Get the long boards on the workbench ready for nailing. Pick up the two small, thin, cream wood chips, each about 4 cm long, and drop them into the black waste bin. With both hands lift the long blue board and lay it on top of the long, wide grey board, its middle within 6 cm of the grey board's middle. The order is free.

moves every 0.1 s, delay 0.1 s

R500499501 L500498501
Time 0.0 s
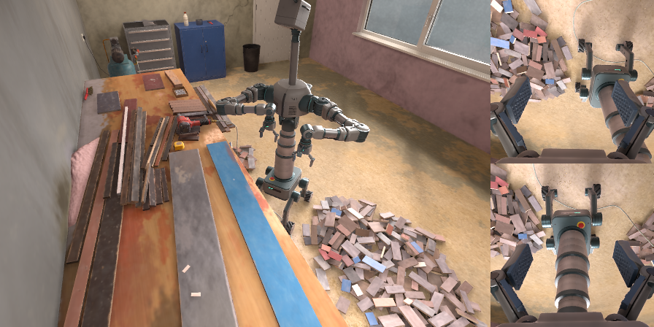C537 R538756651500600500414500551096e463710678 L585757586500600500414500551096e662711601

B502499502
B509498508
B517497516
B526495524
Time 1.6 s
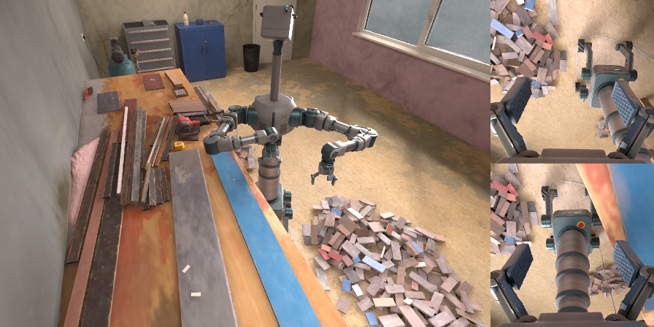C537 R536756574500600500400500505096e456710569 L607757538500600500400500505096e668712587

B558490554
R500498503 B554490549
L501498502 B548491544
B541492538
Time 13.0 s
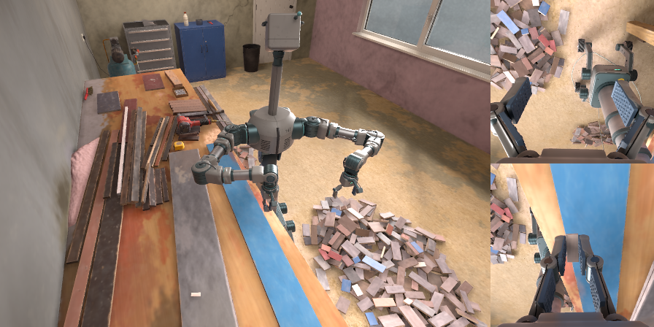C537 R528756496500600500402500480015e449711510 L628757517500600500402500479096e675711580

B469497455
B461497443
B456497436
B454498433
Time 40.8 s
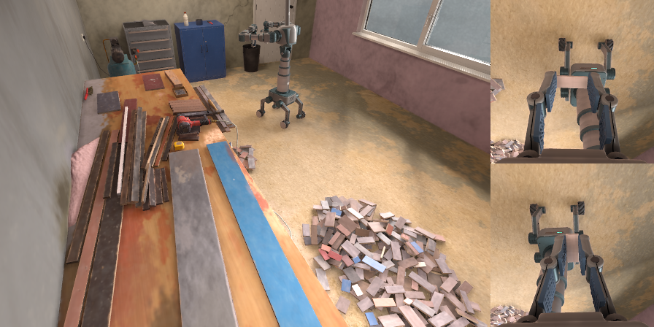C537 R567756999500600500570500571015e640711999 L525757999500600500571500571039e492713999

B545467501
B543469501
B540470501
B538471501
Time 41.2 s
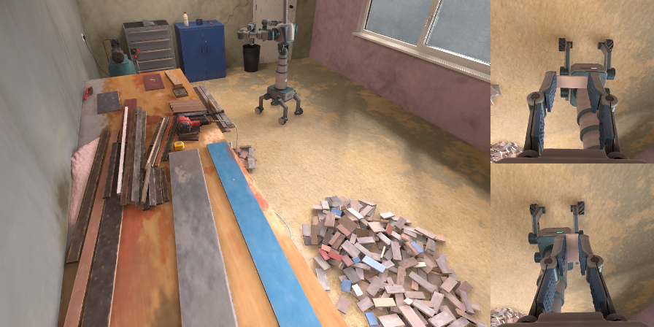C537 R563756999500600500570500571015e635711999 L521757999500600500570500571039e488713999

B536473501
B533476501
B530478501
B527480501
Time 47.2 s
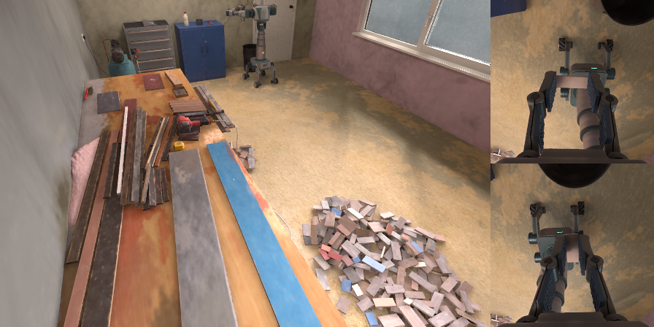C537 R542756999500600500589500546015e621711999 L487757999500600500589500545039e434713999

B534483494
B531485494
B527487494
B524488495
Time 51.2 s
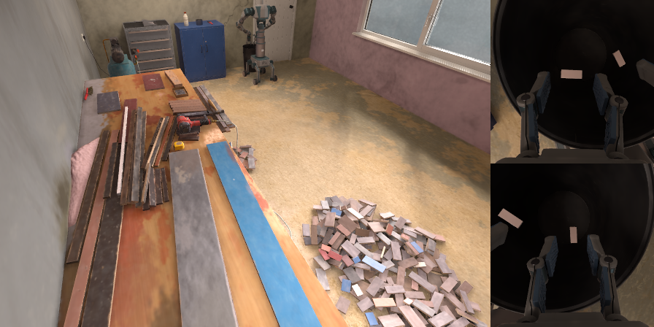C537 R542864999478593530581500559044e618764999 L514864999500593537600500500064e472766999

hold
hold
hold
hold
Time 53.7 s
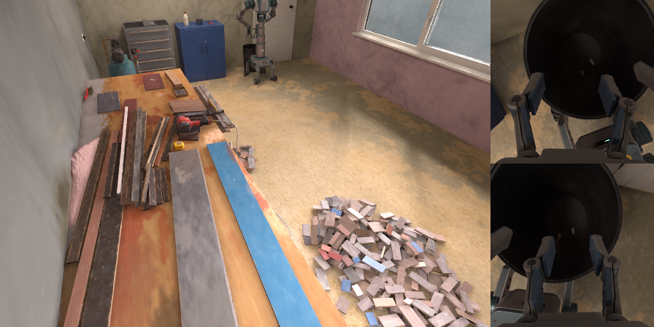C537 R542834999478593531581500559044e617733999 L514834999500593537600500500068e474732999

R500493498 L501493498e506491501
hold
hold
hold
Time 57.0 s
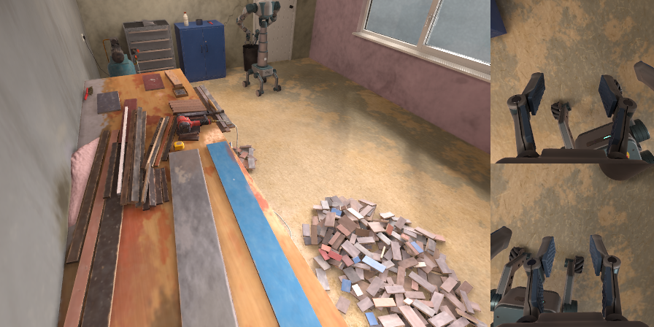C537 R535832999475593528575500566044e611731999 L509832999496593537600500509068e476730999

B433532508
B433532508
B433532508
B433532508
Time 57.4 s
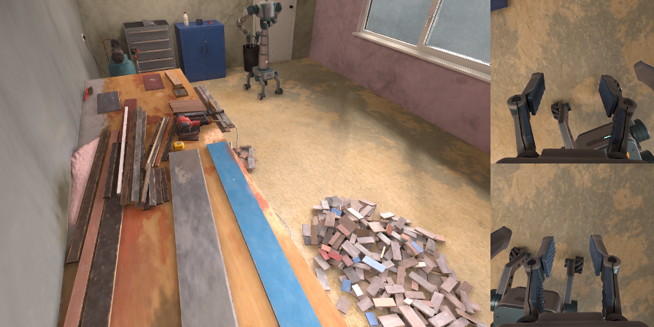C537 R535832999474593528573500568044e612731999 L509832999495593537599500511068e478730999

B434531508
B434531508
B435531508
B436530508
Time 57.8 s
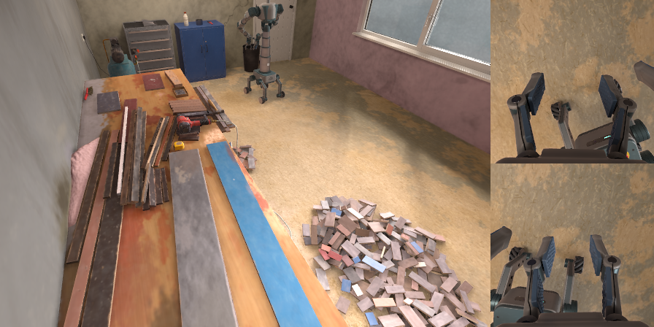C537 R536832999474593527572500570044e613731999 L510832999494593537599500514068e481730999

B437529508
B438529507
B440529507
B441528507
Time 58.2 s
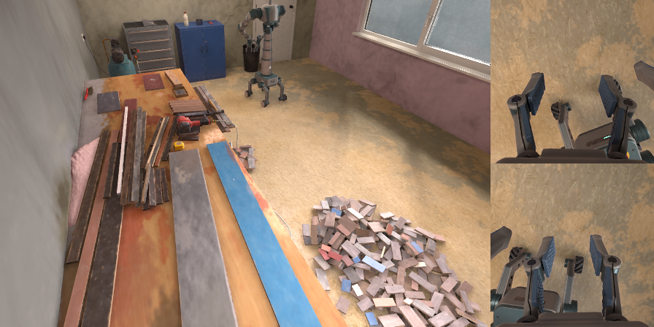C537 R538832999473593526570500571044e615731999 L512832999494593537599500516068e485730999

B443527507
B446526507
B448525506
B450523506
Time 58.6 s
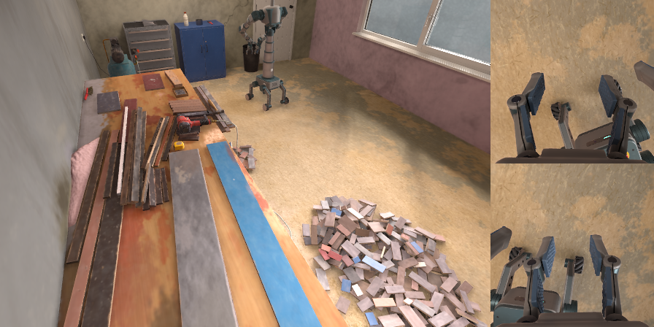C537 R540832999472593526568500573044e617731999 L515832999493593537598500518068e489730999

B452522506
B455521505
B458520505
B461519505
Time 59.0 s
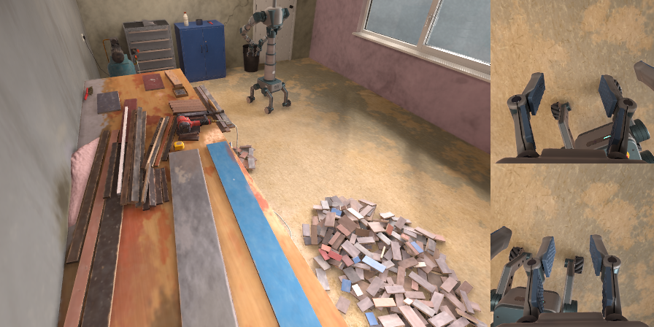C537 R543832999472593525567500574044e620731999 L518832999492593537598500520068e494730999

B464518504
B467516504
B471514504
B474512503
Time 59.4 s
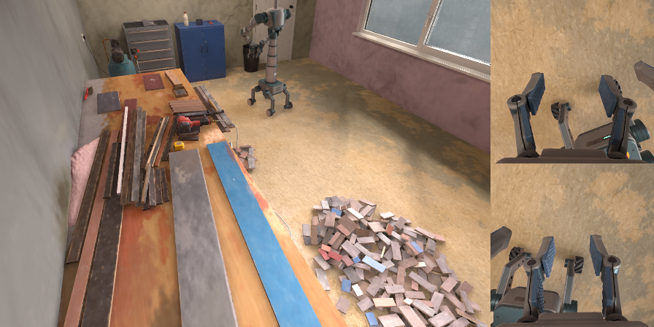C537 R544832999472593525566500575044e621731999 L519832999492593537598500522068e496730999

B477511503
B480509503
B484508502
B487506501
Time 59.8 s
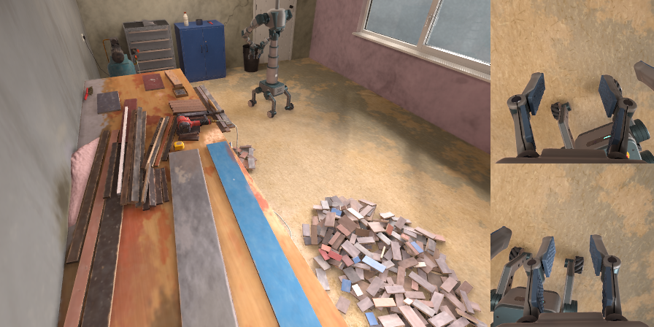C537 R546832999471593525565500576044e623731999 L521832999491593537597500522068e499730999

B491504501
B495502501
hold
B498502500
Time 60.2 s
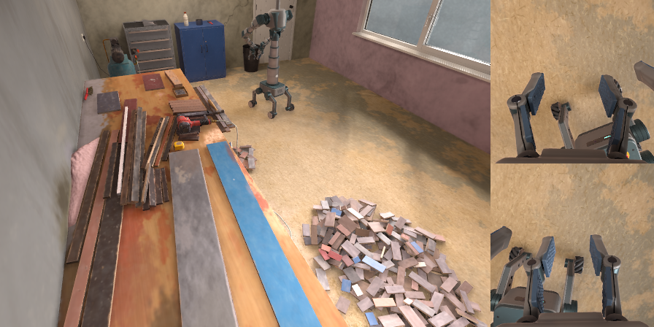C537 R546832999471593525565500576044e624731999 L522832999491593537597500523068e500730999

B495503500
B491505501
B488507501
B484510502
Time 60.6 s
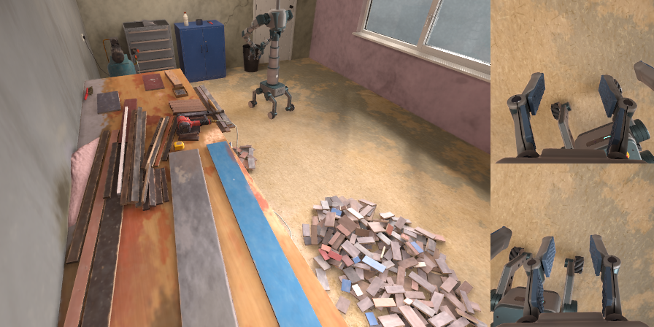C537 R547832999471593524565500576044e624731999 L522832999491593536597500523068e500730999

B481511502
B477513502
B474515503
B471516503
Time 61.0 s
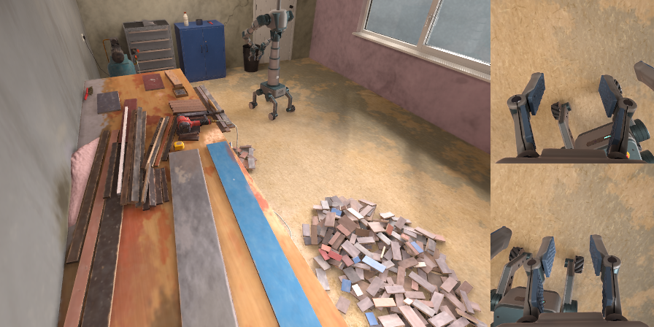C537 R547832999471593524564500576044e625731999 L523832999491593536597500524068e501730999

B469518503
B465520504
B462522505
B459523505
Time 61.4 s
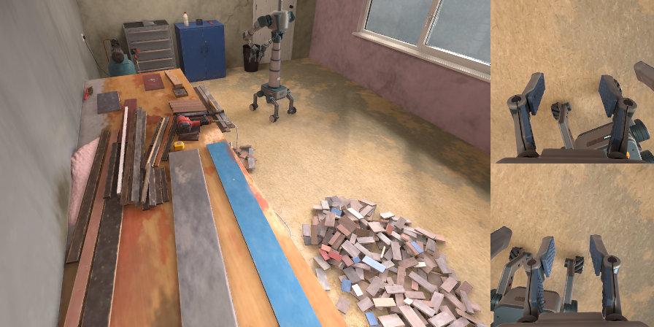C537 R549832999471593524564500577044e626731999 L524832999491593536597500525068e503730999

B457525504
B454526505
B452527505
B450529505
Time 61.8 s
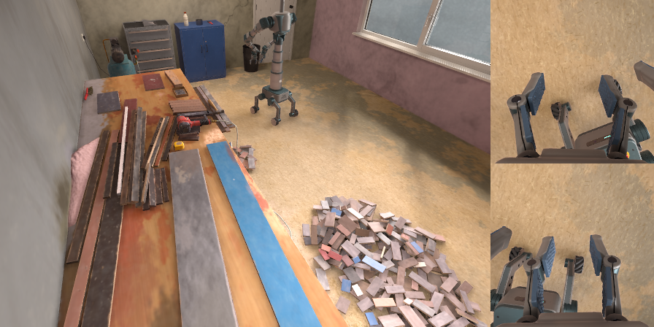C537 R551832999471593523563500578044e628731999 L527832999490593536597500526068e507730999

B448530506
B445531506
B444532506
B442533506
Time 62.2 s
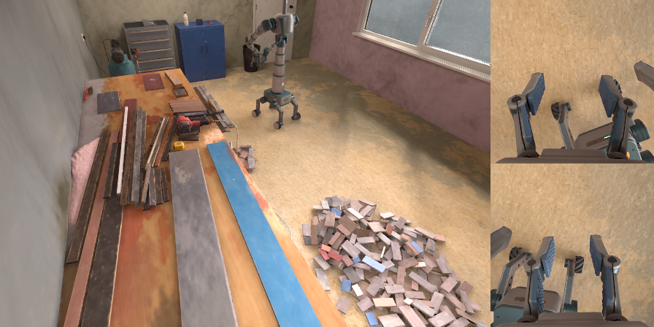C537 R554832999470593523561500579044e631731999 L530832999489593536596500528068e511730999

B440534507
B439535507
B439535507
B438536507
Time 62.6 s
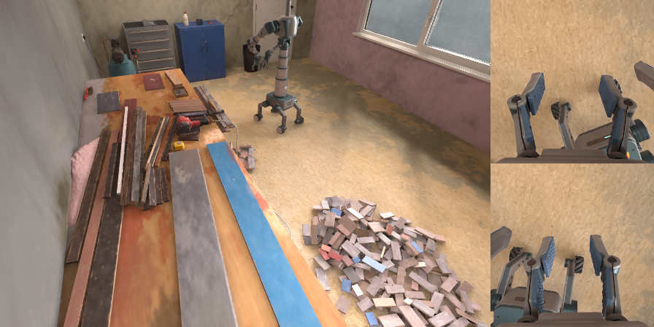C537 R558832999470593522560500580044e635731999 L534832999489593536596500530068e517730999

B436536507
B436536507
B436536507
B436537507
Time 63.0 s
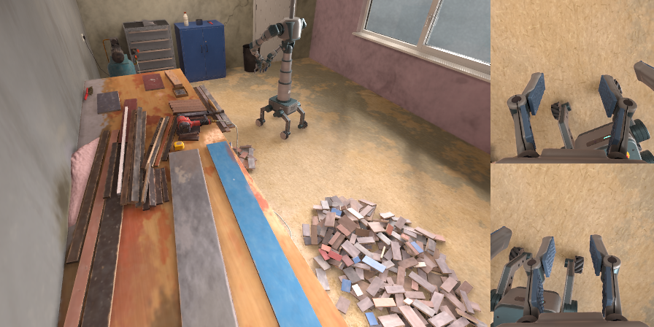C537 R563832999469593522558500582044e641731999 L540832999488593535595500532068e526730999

B435537507
B435537507
B436537507
B437536507
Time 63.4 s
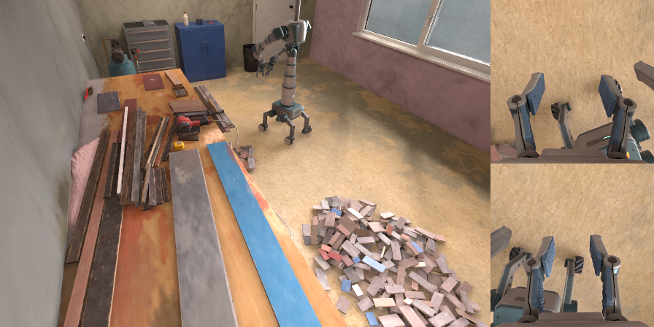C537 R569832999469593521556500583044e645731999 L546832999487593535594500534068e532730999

B438535507
B438535506
B440535506
B441534507
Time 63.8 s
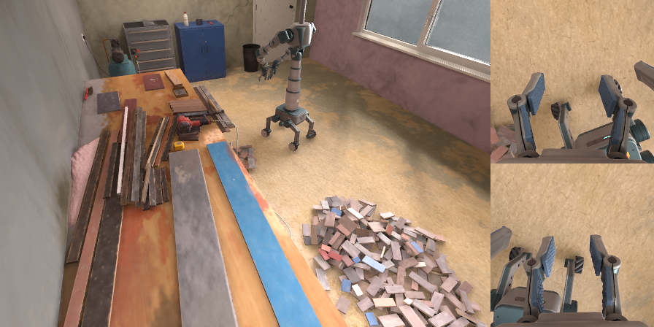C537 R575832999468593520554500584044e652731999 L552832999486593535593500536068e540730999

B442533507
B444532506
B446531505
B448529505
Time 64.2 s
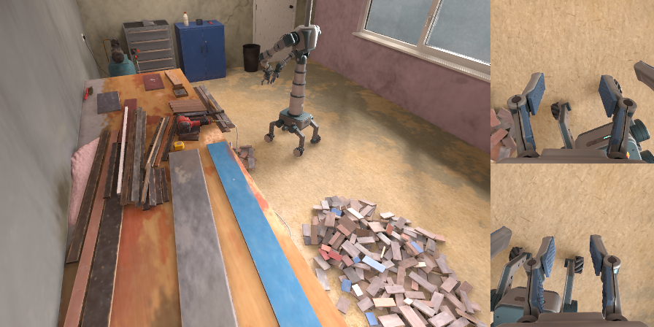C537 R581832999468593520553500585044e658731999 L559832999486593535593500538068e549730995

B450528506
B452527506
B455526505
B457525504
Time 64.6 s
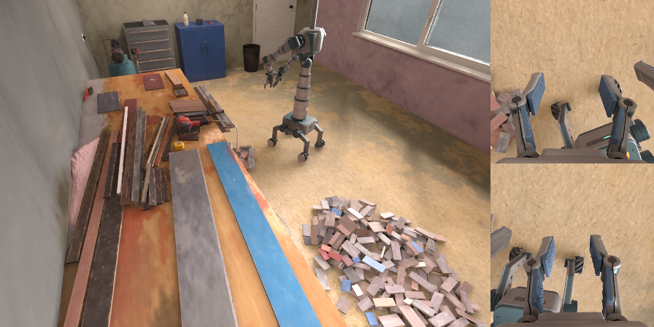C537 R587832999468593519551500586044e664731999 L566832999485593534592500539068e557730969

B460523504
B463521504
B466520504
B469518504
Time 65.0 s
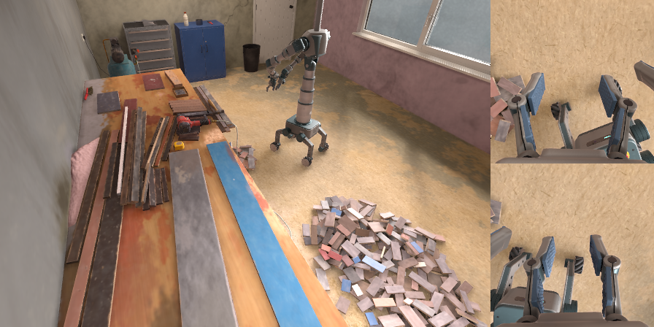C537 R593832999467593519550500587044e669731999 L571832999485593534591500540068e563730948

B472516503
B475514503
B478513502
B481511502
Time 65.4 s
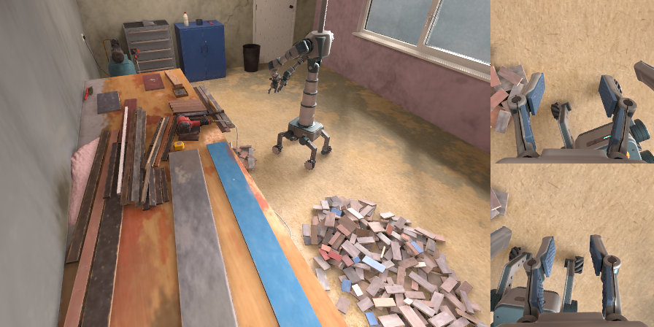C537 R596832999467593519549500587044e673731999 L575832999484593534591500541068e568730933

B485509502
B488506501
B492505501
B495503501
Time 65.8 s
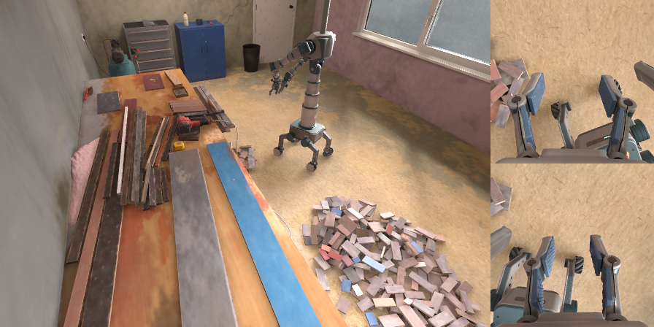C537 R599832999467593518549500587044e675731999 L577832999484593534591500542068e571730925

hold
hold
hold
L501499499
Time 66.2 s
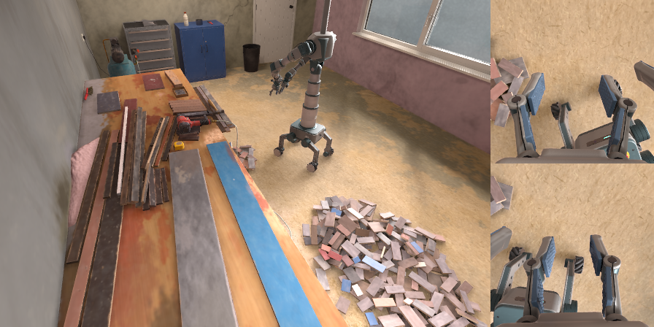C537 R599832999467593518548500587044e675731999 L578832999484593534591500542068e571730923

L500500495500497498500
L500503489501494496500
L500506483501491493500
L499509477501487491500e494503485
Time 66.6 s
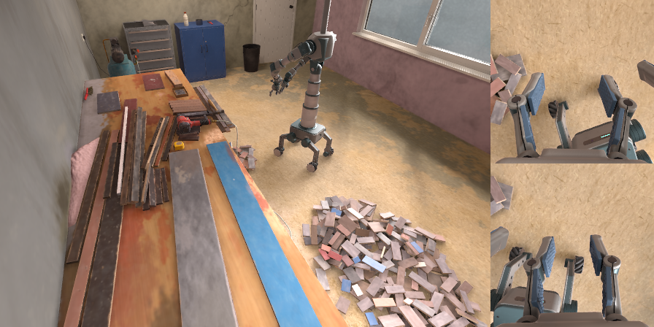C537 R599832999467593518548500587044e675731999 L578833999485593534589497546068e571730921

L498511471501483489500e492503481
L500512466501479486500e491505476
L500512460501475484500e490505470
L500512455501472482500e490504465
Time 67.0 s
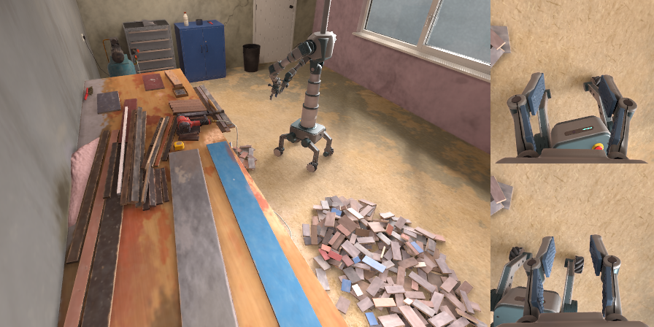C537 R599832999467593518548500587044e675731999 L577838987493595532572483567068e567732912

L499511451500468481500e491503461
L500509446500465479500e491501457
L500506443500462478500e491498453
L499503441498459478500e493495451
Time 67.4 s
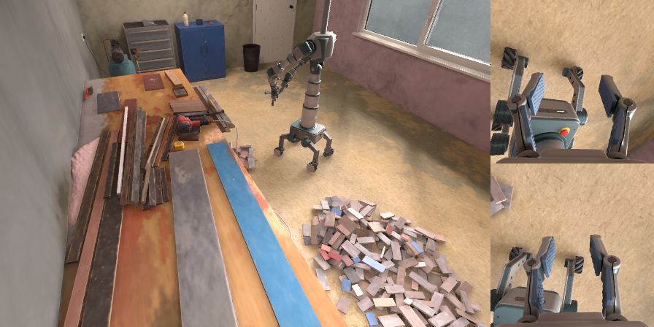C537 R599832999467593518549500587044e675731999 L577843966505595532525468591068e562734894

L498500439497456478500e494492450
L497495438497453477500e495487448
L496491437497451477500e497483448
L494487437496450477500e499479448
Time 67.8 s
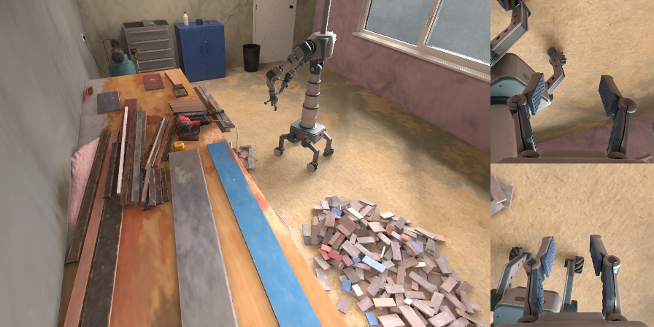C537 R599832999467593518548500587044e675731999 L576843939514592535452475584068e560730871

L493483437496449477500e501475449
L492478438497447477500e503470451
L492474440497446478500e506466453
L491470441497447479500e507461456
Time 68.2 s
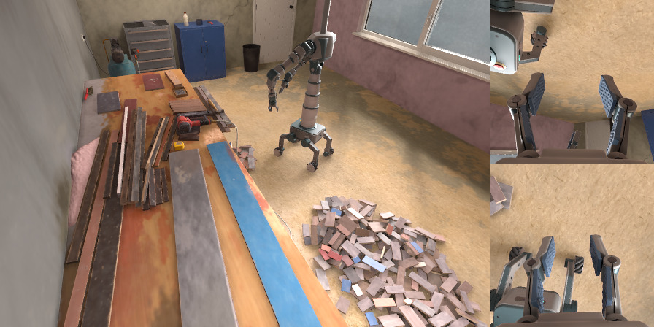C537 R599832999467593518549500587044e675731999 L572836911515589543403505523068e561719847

L490466443498447480500
L489463446499448481500
L488461450501449482500
L488458454502450484500
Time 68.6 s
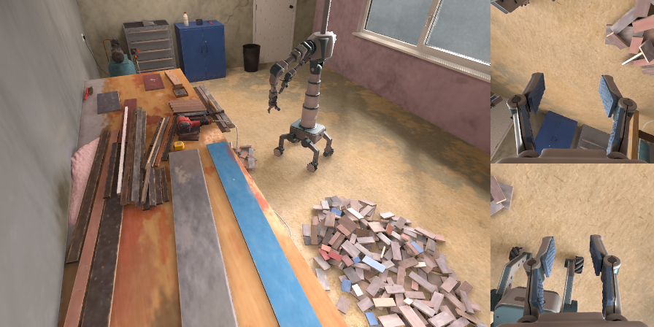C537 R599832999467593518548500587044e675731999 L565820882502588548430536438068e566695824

L488457456503452485500
L488456459504454487500
L488456464505457489500
L488456467506460490500e512457493
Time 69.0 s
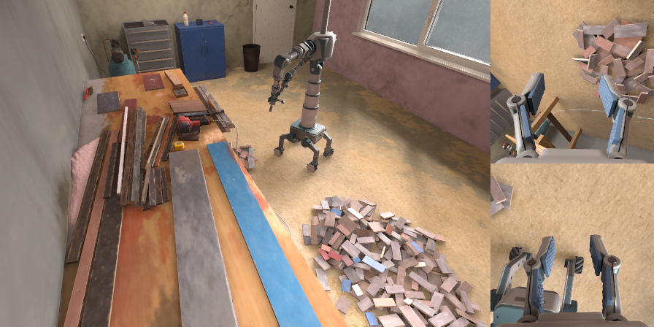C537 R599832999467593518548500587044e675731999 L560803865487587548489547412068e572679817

L488458470507462492500e512458496
L489460474507466493500e513462498
L491462478508469495500e511466501
L492464481507472496500e510469503
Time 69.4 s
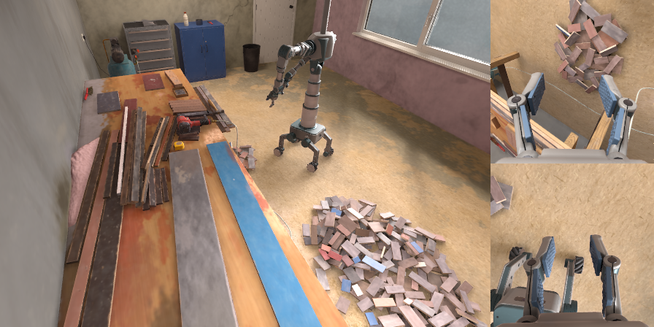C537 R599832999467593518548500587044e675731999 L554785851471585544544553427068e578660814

L493468484507476497500e510473503
L494472487506480498500e508477504
L495476490505483499500e506481504
L497481493505487499500e504486504
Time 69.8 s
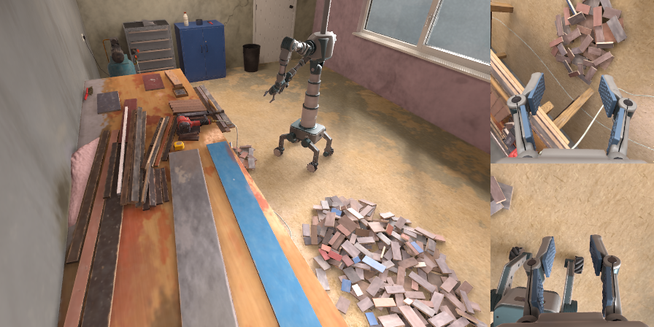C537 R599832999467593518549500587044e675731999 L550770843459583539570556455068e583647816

L498485494504491500500
L499490496502494500500
L500494498501497500500
hold
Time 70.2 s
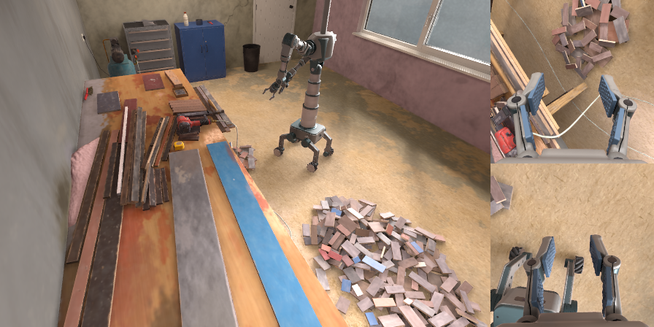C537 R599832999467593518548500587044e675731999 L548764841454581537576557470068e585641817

hold
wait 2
L502499501
L503499501
hold
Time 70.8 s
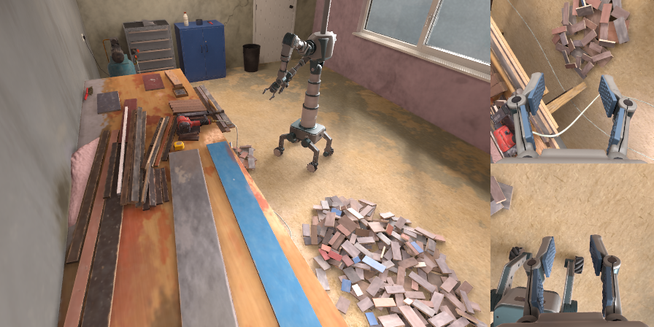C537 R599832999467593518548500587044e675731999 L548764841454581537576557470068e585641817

hold
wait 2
R501499499499501500500
R502498496496503500500
R504497493493505501500
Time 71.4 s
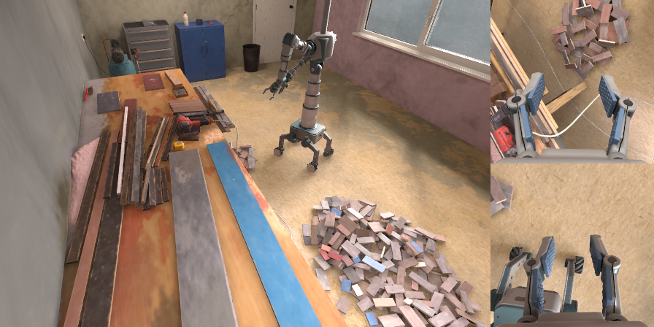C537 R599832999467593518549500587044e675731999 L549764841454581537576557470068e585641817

R505497492490507501500
R505496489487509501500e504496505
R504493486484511502500e504495506
R503491484482514502500e507495506
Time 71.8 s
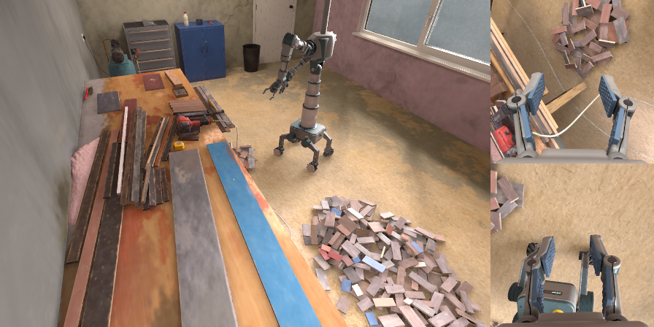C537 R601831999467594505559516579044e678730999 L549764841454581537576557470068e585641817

R502488483479516502500e508495507
R500483482476518503500e510495508
R498478483475521503500e512494509
R496473483473523503500e512493508
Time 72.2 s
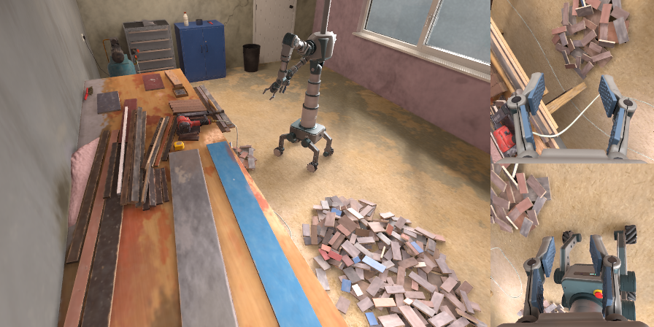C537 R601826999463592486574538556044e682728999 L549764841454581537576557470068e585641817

R493468485471525503500e513492509
R490464490470527503500e514491509
R487459495469529503500e515491509
R484454502467531504500e516490509
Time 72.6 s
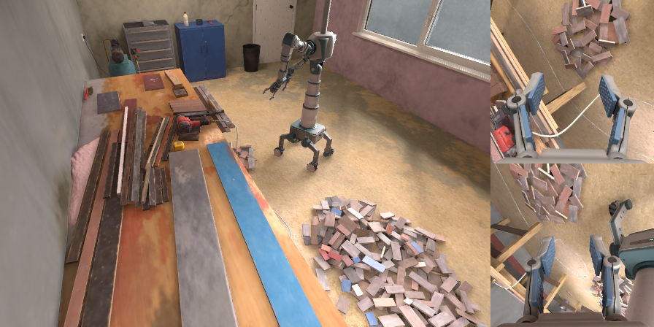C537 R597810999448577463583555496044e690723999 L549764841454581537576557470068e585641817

R484452509467532503500e518490509
R485450516467533503500e519490508
R487450523466534503500e520490507
R489452531466535502500
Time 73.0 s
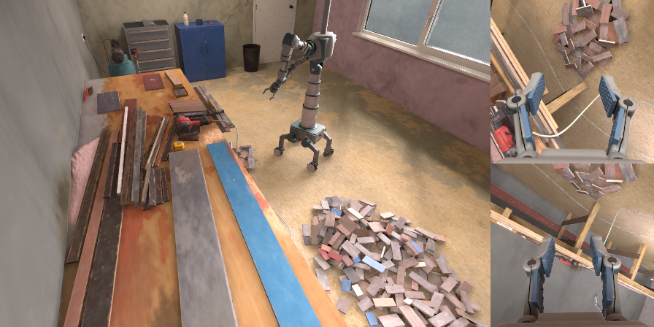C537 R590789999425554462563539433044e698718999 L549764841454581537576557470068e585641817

R493455537466535501500
R498459541466535500500e522491504
R503465543467535499500
R508472544468534498500
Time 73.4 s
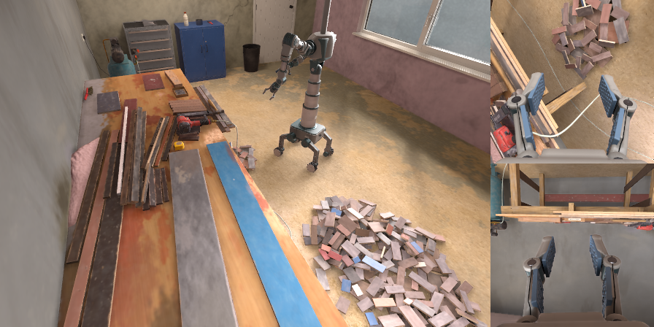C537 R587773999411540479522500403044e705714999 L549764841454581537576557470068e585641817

R513478543469533498500e520491502
R518483541470532497500e521492501
R523489536471531496500e519490501
R526492531472530495500e517489501
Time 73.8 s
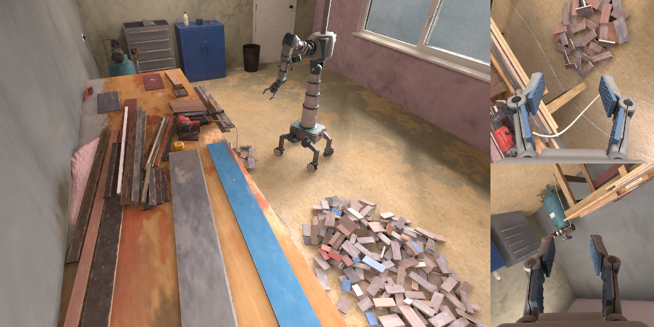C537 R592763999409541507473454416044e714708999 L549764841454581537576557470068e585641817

R528496525473528494500
R530499519475525494500
R530501513477523494500
R530502508479521493500
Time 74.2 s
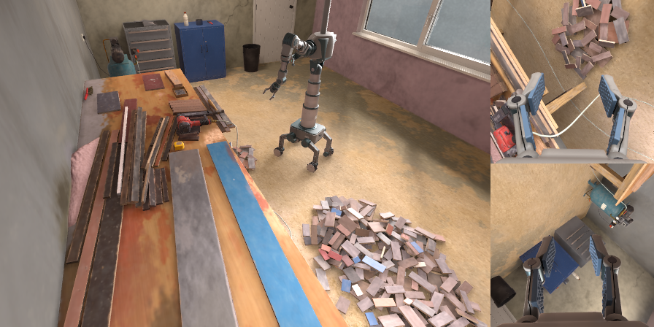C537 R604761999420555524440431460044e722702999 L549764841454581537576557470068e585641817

R529502503481519493500e512493498
R527502500483516493500e511496497
R524502498484514493500e509494499
R521501496486512494500
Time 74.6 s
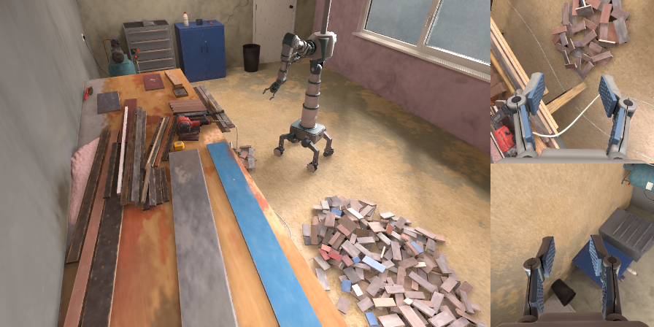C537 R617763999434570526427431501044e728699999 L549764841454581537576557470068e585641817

R519501495489510495500
R516500495491508496500
R512500496493506497500
R508499497496504498500
